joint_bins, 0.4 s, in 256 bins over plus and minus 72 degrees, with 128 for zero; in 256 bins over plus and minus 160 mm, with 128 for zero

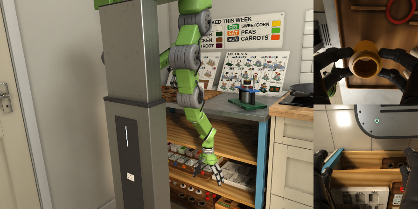R joints -8 -38 40 44 14 -54 -68, 211 -180 514, 0 0 -100, 0 100 0, 126, tips 18 -74 147, 18 74 147, -18 74 147, -18 -74 147. L joints -11 -37 89 62 62 -150 -107, 420 132 930, 0 0 -100, 100 0 0, 38, tips 18 27 131, 18 -27 130, -18 -26 130, -18 26 130. Torso joints 715. Base. Camera -861 -775 1247, 73 63 -25, 64 -76 -6

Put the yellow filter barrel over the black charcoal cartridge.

128 130 126 126 127 130 128 255 128 128 128 128 128 128 128 128 128 128 128 128 104 155 127 107 139 115 163 47 128 128 128 128 129 127 128 129 127 128 127 128 132 128 128 128
